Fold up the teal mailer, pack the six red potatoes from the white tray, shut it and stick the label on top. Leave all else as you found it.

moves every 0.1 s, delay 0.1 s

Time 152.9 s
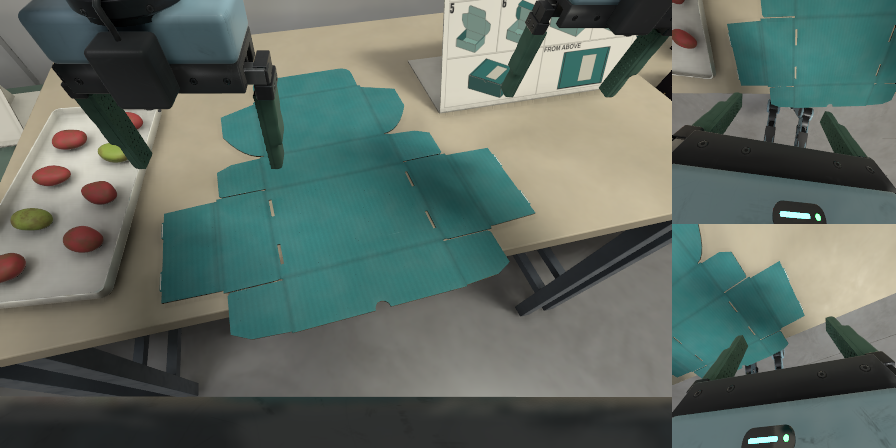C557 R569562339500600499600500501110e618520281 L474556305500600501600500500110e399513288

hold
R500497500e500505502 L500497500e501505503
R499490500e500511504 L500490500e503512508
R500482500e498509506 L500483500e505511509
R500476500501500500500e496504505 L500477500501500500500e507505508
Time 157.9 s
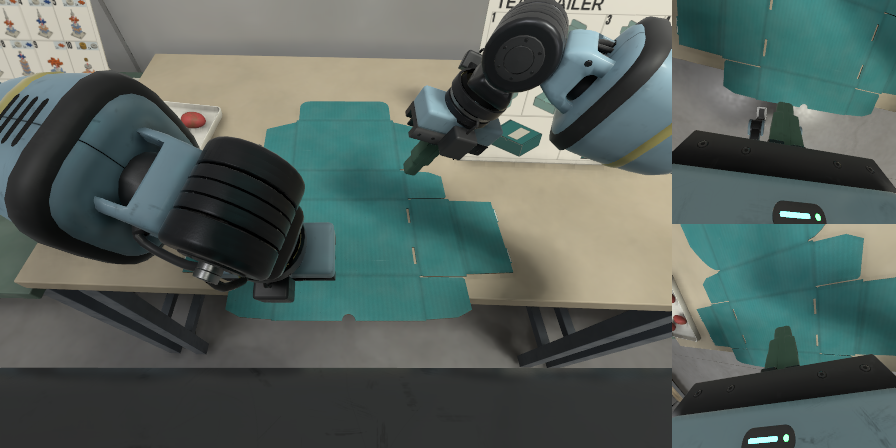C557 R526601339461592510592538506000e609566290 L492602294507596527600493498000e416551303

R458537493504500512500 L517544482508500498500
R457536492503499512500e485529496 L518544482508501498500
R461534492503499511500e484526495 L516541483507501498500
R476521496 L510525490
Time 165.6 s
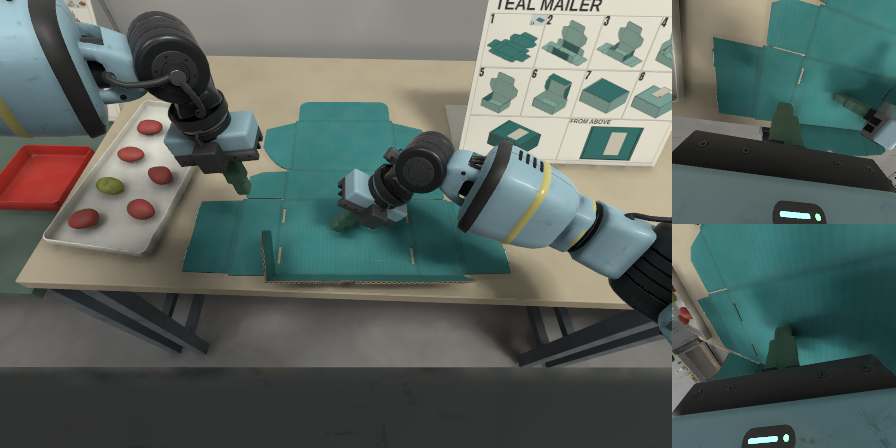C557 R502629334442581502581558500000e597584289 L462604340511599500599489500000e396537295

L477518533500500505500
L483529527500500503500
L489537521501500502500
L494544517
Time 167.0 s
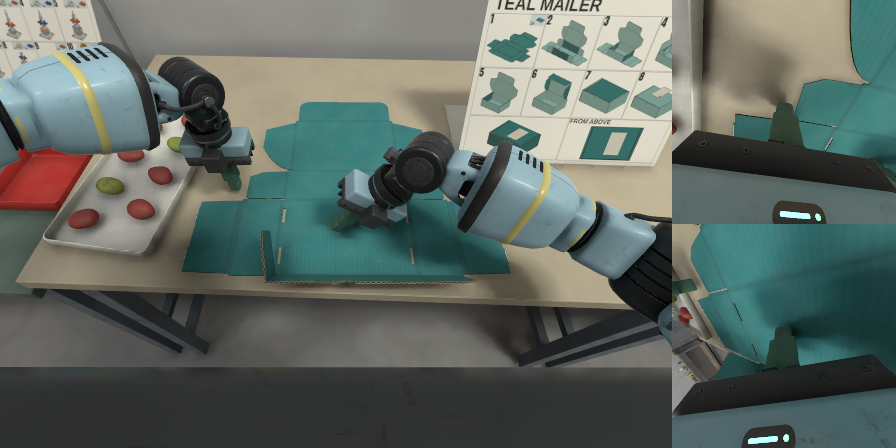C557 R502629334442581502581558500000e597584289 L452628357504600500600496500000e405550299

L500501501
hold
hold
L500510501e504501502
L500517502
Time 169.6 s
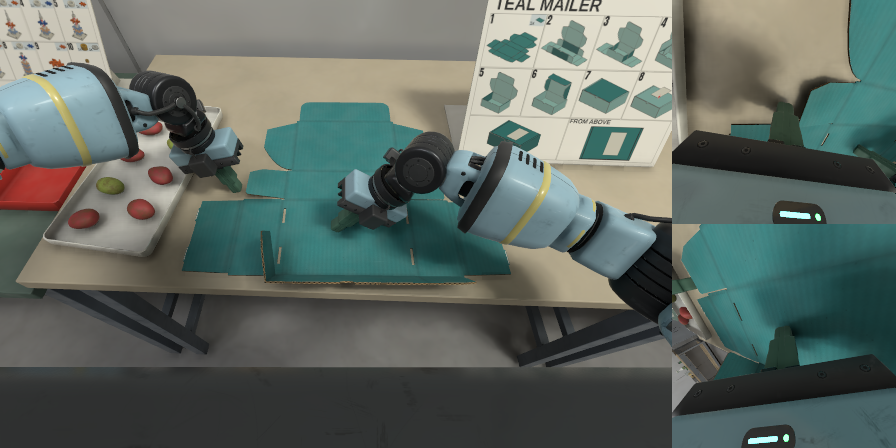C557 R502629334442581502581558500000e597584289 L454629358527596500596473499000e398555295

L518486500499501489500
L516482500499500486500
L523483500500500488500
L530489500500500492500
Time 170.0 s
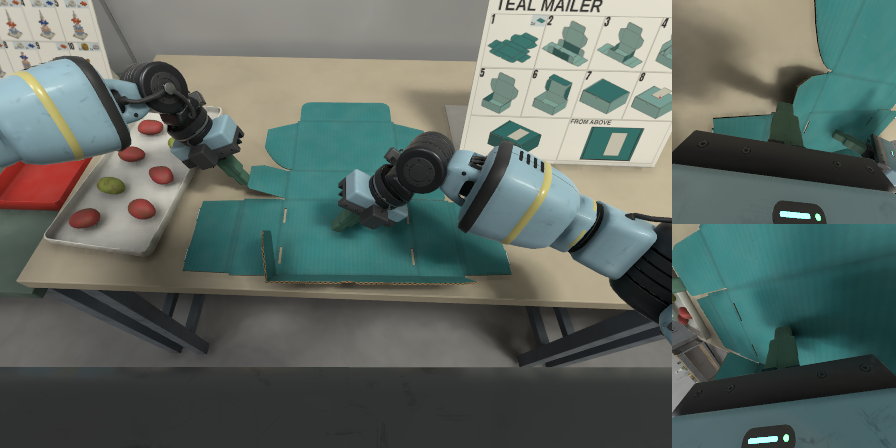C557 R502629334442582502582558500000e597584289 L460622358542591500591458499000e397556294

L538497499e514501508
L543505498499501498500e521501512
L538506502e522501511
L536510501500500500500
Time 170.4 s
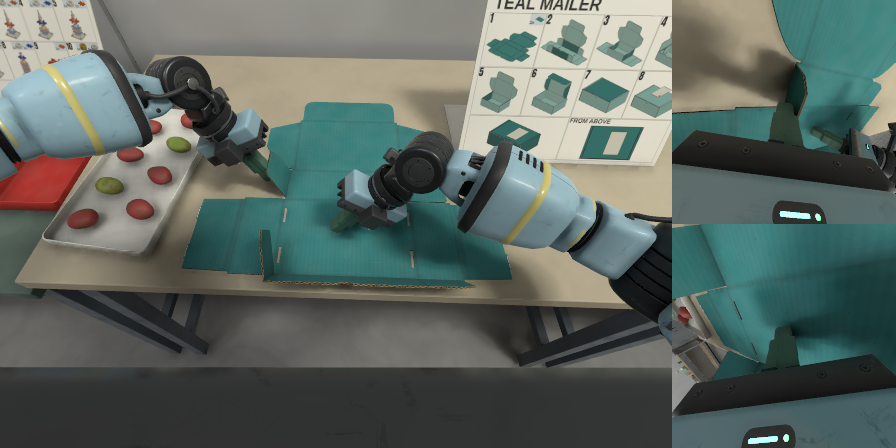C557 R502629334442581502581558500000e597584289 L475620357546589500589454499000e404555298

L532516500500500505500
L527516501500500509500
L517515501500500509500
L505509501500500505500
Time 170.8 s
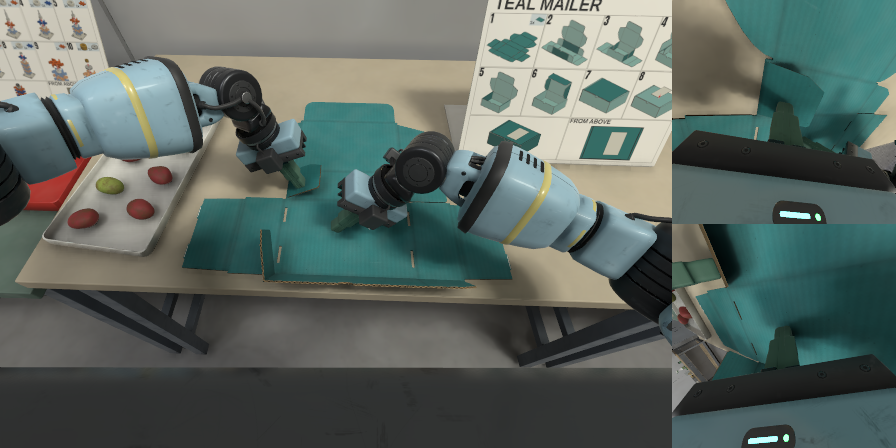C557 R502629334442581502581558500000e597584289 L487627357536593499593464499000e416556303

L491487501500500499500
L481464501500500496500
L474454500500500498500
L471456497500500502500
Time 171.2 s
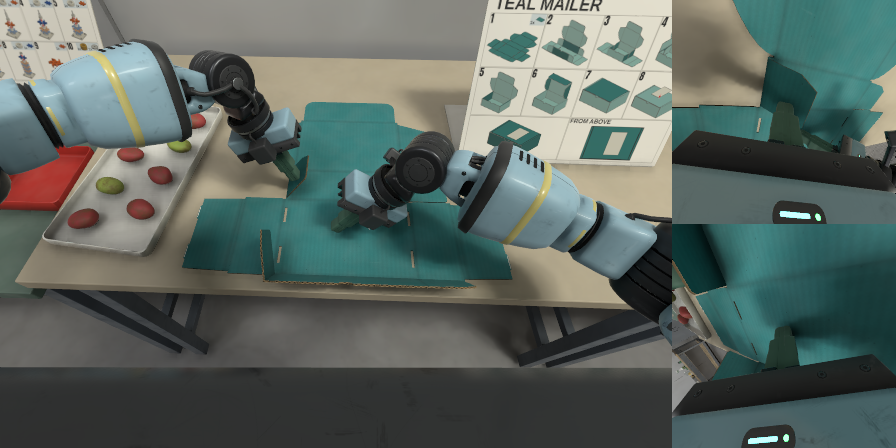C557 R502629334442581502581558500000e597584289 L480615357538592500592462499000e408550301

L465467491500500505500e472474489
L460479485499500505500e468479484
L455491479499500504500
L453499475499500505540
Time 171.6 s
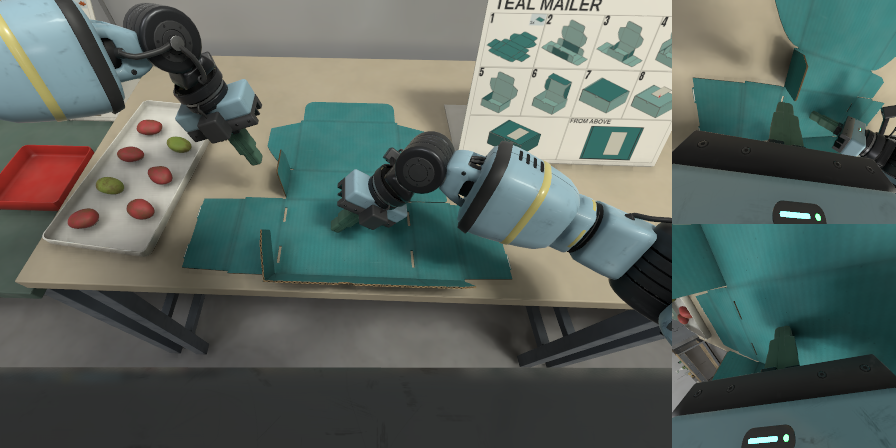C557 R502629334442581501581558500000e597584289 L463604350532595500595468499000e394542294

L454508472500500508540
L457516471500500511540
L464526473499500512537
L472534477499500511500e489504490
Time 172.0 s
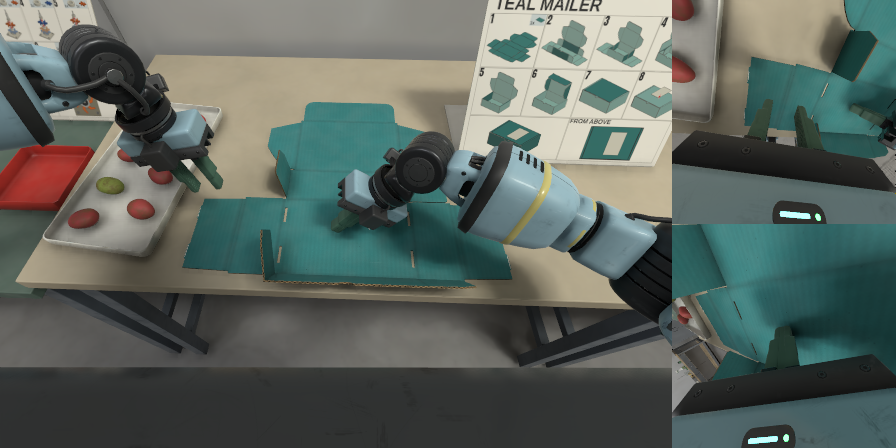C557 R502629334442581502581558500000e597584289 L445610338517598500598483499046e382542284

L481544482499500509500e496509496
L489546488500501506500
L495531494
L498512498500500501500
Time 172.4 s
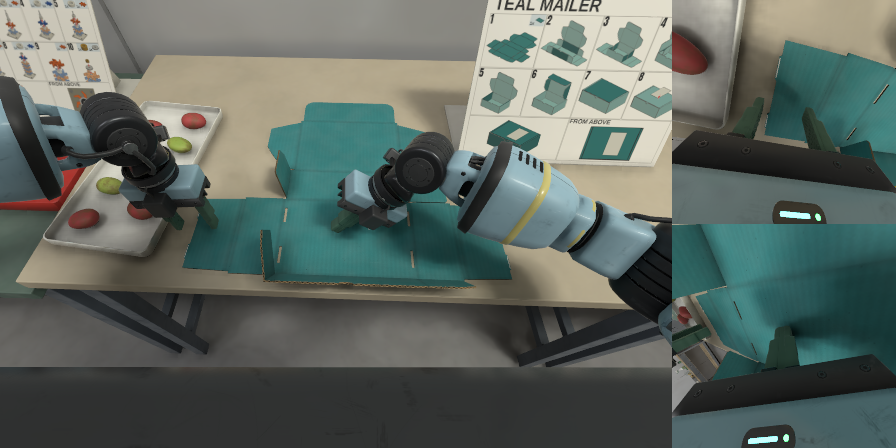C557 R502629334442581501581558500000e597584289 L439627331508600500600492498054e381547283

L500501501
hold
hold
hold
L501510504500501500500
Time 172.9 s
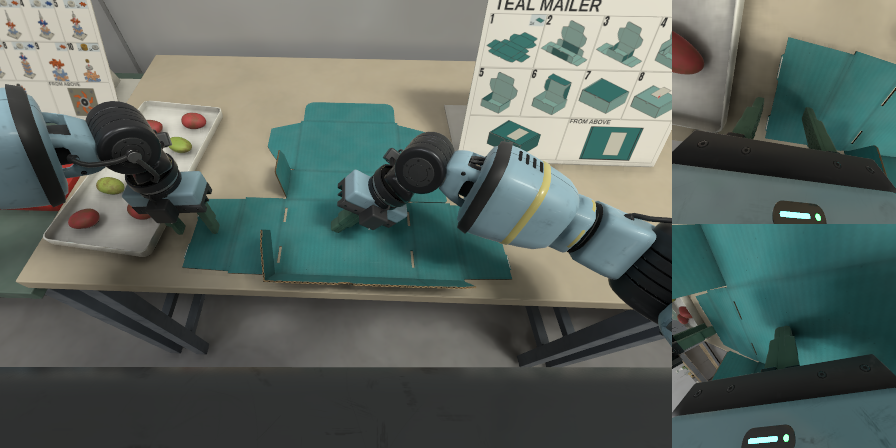C557 R502629334442581501581558500000e597584289 L439627331508600500600492498054e381547283

L503517506500503500500
L505513504
L507507503
L511507503
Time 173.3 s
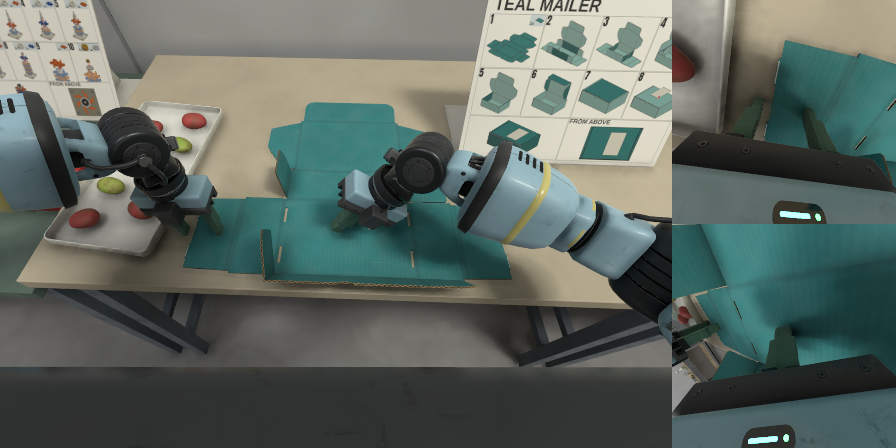C557 R502629334442581502581558500000e597584290 L440631333506600500600494497056e383548286

L514505503
L513498502500501498500
L509489501
L509481501500501496500
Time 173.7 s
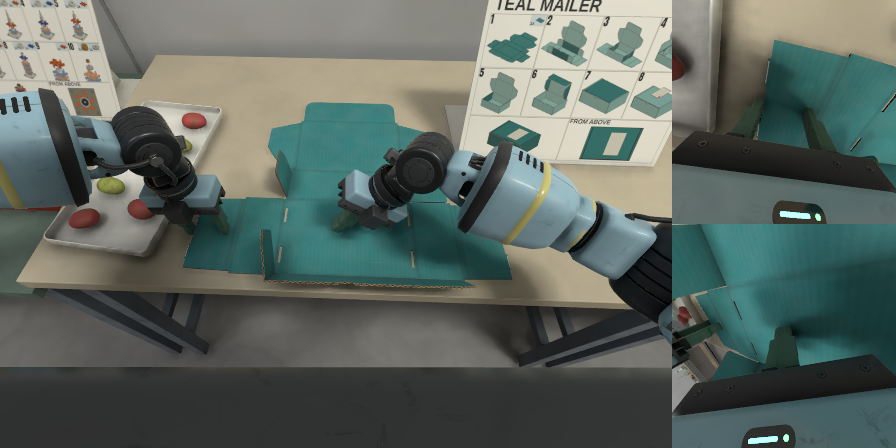C557 R502629334442581501581558500000e597584289 L443630333504600500600496497056e385547287

L512478501500501494500
L515479501500501493500
L517480501500501492500e497492498
L520482501500501492500e500493500
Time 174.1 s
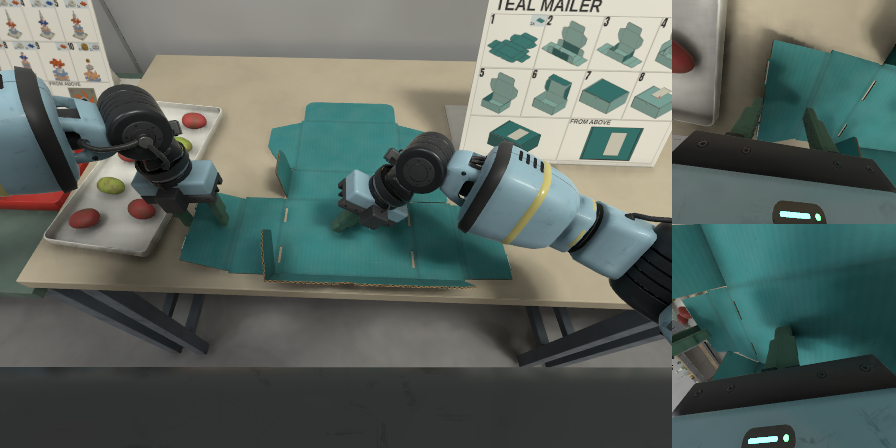C557 R502629334442581502581558500000e597584289 L446620333509600500600491497057e383544286

L518486501500501492500e499497499
L499498501500501489500e487504488
L477512502500501487500
L473528503500500486500
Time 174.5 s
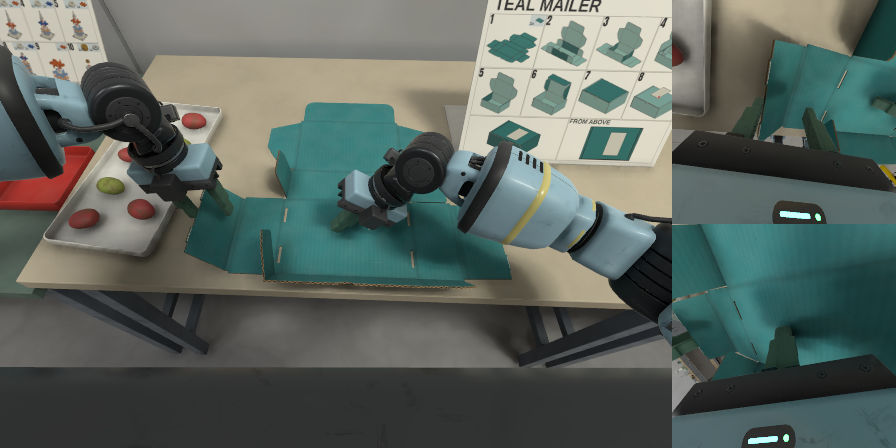C557 R501629334441581502581559500000e597584289 L446616332521598499598479496055e378544281

L481536502500500488500
L491527500499500493500
L497509501
hold
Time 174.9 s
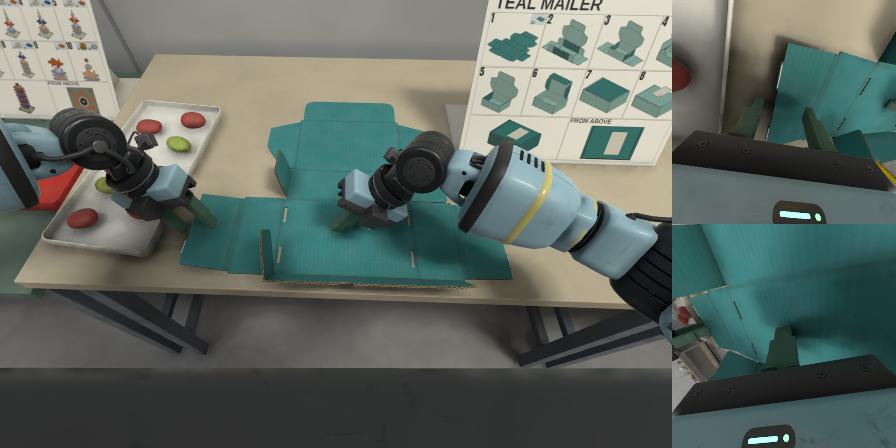C557 R502628334442581501581558500000e597584289 L440627333534594498594466496054e375551276

hold
hold
hold
L508497501500500497500
L516492501500500493500
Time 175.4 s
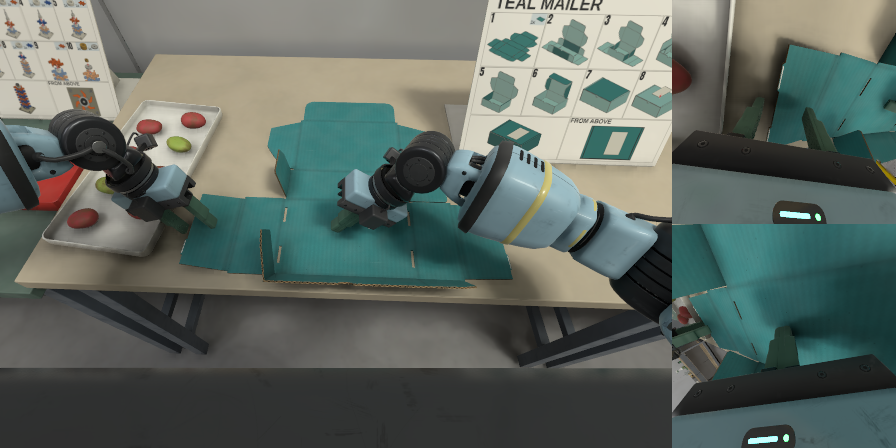C557 R502629334442581501581558500000e597584289 L441626333536593499593464496054e375551277

L516484500499500488500
L513477500499500485500
L518479500500500488500
L522486500500500495460e504495505
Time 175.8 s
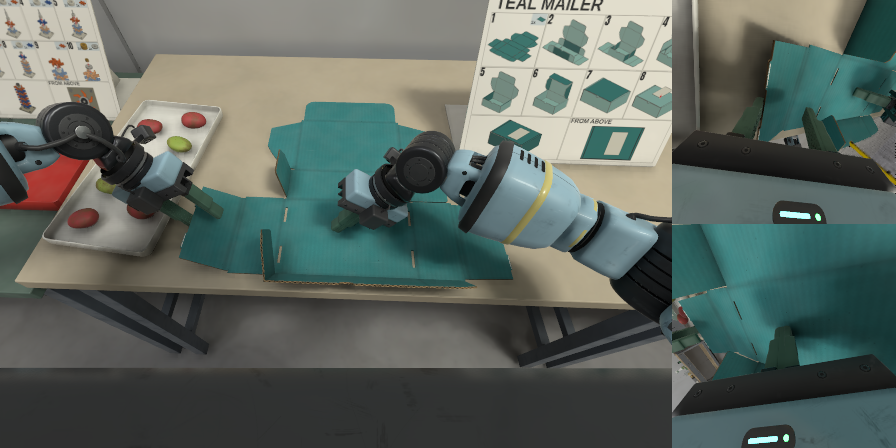C557 R502629334442581502581558500000e597584289 L448618332551586498586449496055e374551274

L522495500500500504460
L520503501500500511460
L513509501500500515466
L505509501501500517500
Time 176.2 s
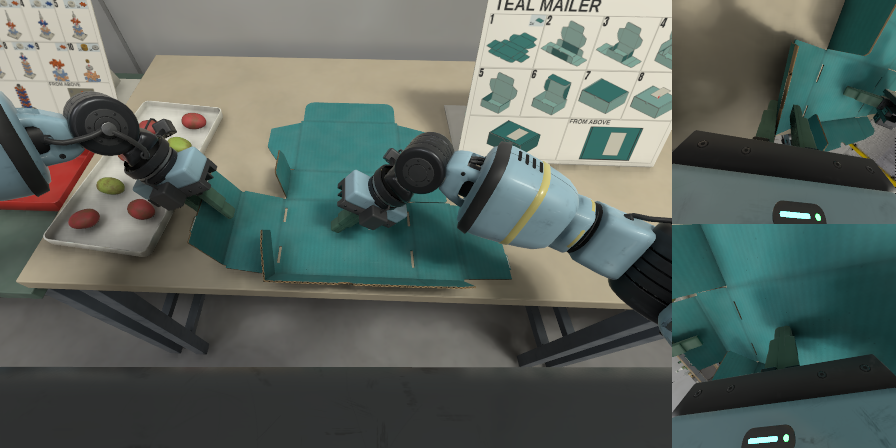C557 R502629334442581501581558500000e597584289 L455618332539592498592461496007e379548282

L503508501501500518500
L504508501500501517500
L502506501500501516500
L501502501500500516500e523488518
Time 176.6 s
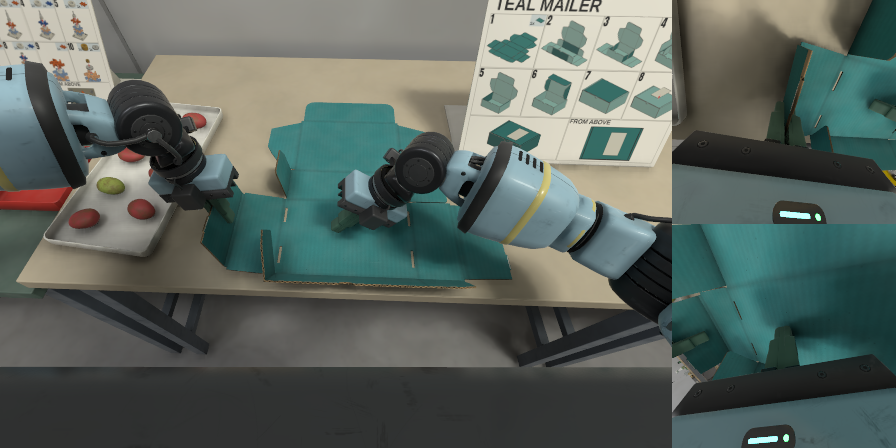C557 R502629334442581501581558500000e597584289 L455621332512599500599488496002e388544289

L506486501500500514500
L513469501500500511500
L522464501500500508500
L529469500500500507500
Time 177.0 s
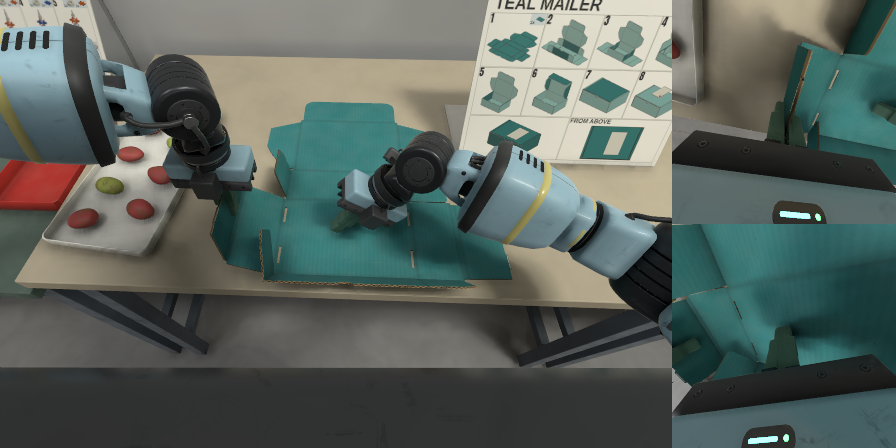C557 R502629334442581501581558500000e597584289 L461610332495600500600505496002e398536296

L535477500500500506500
L539484500500500505500e541489516
L542493500500501505500e545492515
L540500500500501506500
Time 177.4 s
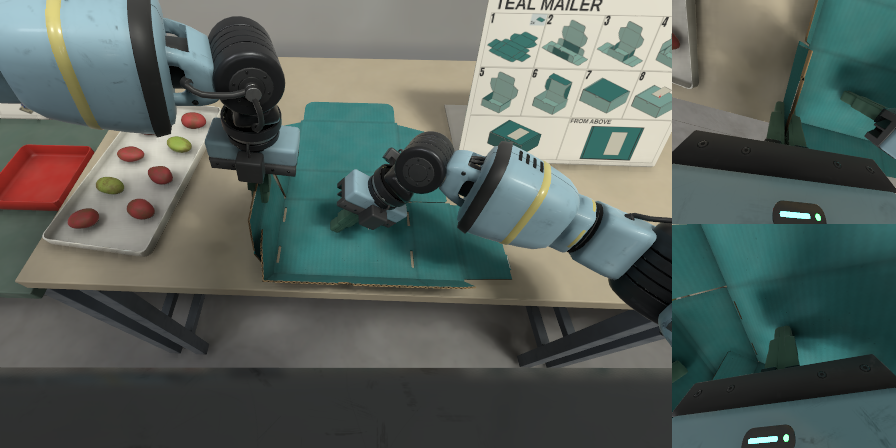C557 R502629334441581502581559500000e597584289 L477604331486599501599514496002e416531303

L526501500
L510500501500500500500
L503498501
hold
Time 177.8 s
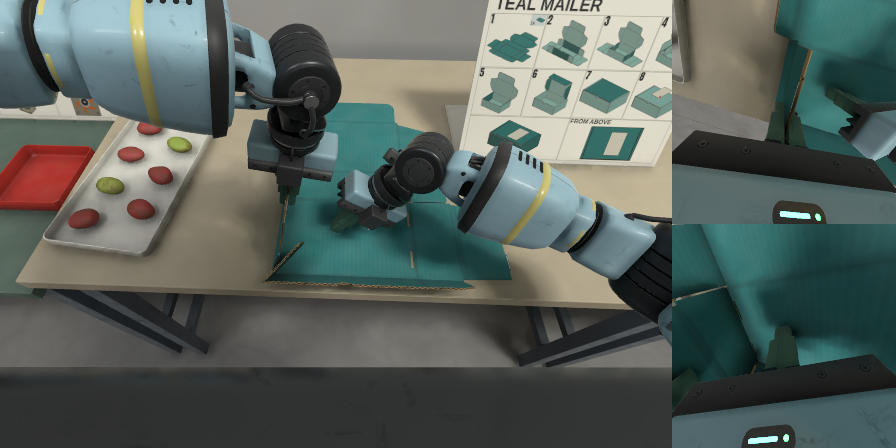C557 R502629334442581501581558500000e597584289 L484605331481598501598519496002e424532305

L501497501500500498538
L495495502500500496500
L488494502500500495500
L483495501499500495500
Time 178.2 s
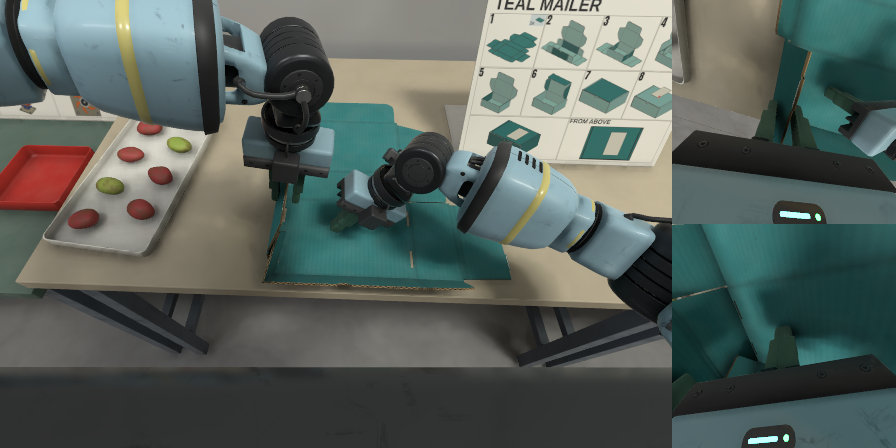C557 R501629334441581502581559500000e596584289 L481603331485599501599515496035e419531304

L483491501499500495500
L487479502499500494500
L491467502500500493500
L497463502500500492500
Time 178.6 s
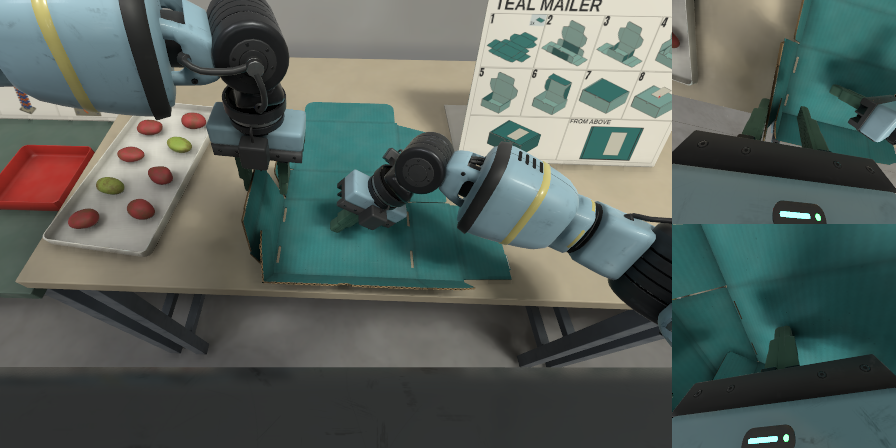C557 R501629334441581502581559500000e597584289 L475593332494600501600506496040e409528300

R500511498e498504499 L504467501499500491500e488488492
R501500498e501497502 L517480502499500488500e495496497
R503486499500501498500e505490504 L529496502499500485500e501507502
R513471497500502494500 L538510501499500484500
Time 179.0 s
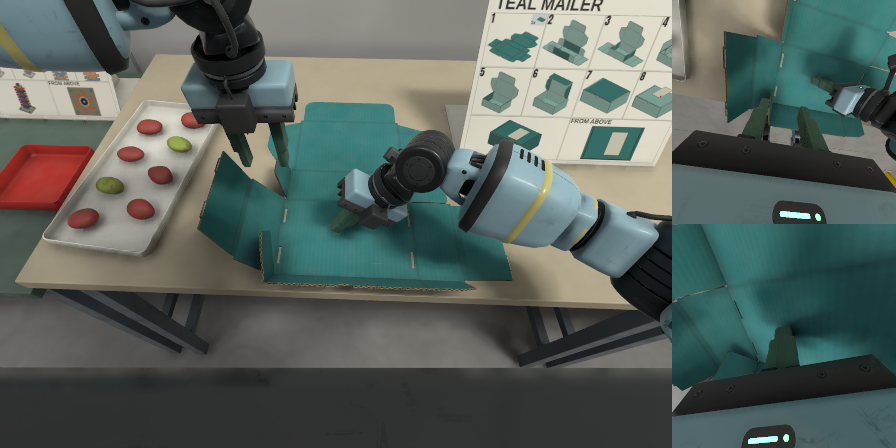C557 R502626333443582501582557499000e598582289 L482584331512599500599488496040e406526298

R524463493500502489500 L541518501499500483500
R531466486499502486500 L540526501499500483500
R535471482498501486500 L538532501500500484460
R539476478498501486500 L535536500500500485500
